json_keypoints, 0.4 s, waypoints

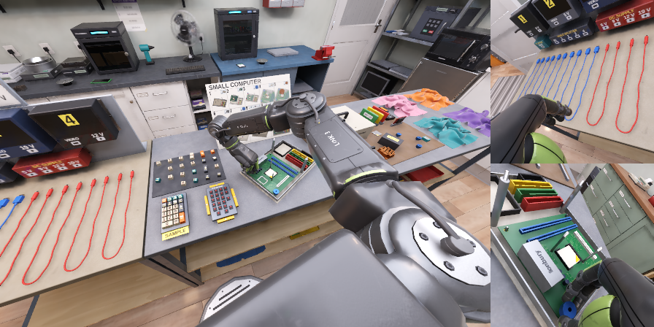R 483 -258 37, 1 0 -100, -77 -64 -1, 13, tips 15 33 124, 23 62 125, 6 60 125, -10 43 56, -22 42 51. L 349 470 219, 0 0 -100, -82 -57 1, 96, tips 15 12 123, 21 -106 124, 4 -106 125, -13 -107 122, -28 -104 102. Base. Head -28 48. Camera 93 -35 571, 59 -32 -74, -47 -88 0
{"right": {"points": [482.4, -258.0, 157.1, 495.7, -247.3, 37.2, 470.4, -268.3, 37.0], "thumb": [15.4, 33.0, 124.1], "index": [23.4, 61.5, 124.8], "middle": [5.9, 60.2, 124.6], "ring": [-9.8, 43.0, 55.8], "little": [-21.8, 41.9, 51.0]}, "left": {"points": [349.6, 470.9, 339.1, 301.3, 437.6, 219.5, 396.8, 503.4, 218.8], "thumb": [15.1, 12.0, 123.1], "index": [21.1, -105.7, 124.2], "middle": [4.0, -106.2, 125.3], "ring": [-12.5, -106.9, 121.5], "little": [-28.1, -104.4, 102.2]}, "base": [0.0, 0.0, 0.000], "head": [-0.490, 0.837]}

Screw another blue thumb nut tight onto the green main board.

{"right": {"points": [483.1, -258.7, 156.2, 493.3, -258.9, 36.2, 473.3, -259.5, 36.2], "thumb": [17.1, 48.9, 119.1], "index": [21.9, 54.1, 122.5], "middle": [5.8, 55.1, 122.6], "ring": [-9.9, 43.2, 55.7], "little": [-21.4, 41.9, 51.0]}, "left": {"points": [349.6, 470.5, 339.3, 301.3, 437.2, 219.6, 396.8, 503.0, 219.0]}, "base": [-0.1, 0.0, 0.000]}
